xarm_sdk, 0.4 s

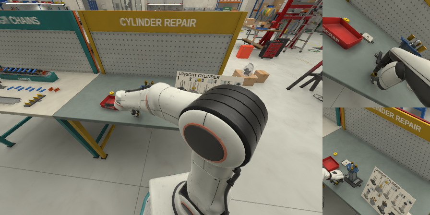R 571 229 28, 7 -2 -100, 96 -27 7, 3, tips 22 49 176, 22 83 177, 10 64 89, -14 60 80, -31 59 73. Base. Camera 23 144 589, 72 -11 -69, -16 -99 0
arm.set_servo_cartesian([571.5, 228.9, 27.9, 176.1, -0.1, 74.6])
arm.set_gripper_position(21)
arm.move_thumb(22.0, 48.7, 175.6)
arm.move_index(22.5, 82.9, 177.3)
arm.move_middle(9.5, 63.6, 89.4)
arm.move_ring(-14.3, 60.0, 79.8)
arm.move_little(-31.0, 59.3, 72.7)
base.move(0.0, 0.0, 0.0)

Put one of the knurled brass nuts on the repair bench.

arm.set_servo_cartesian([572.0, 228.9, 24.8, 176.3, 0.0, 74.7])
arm.set_gripper_position(0)
arm.move_thumb(22.0, 52.1, 174.6)
arm.move_index(23.0, 78.4, 176.3)
arm.move_middle(9.4, 63.6, 89.2)
arm.move_ring(-14.6, 60.4, 79.4)
arm.move_little(-30.4, 59.2, 72.6)
base.move(0.0, -0.1, 0.0)
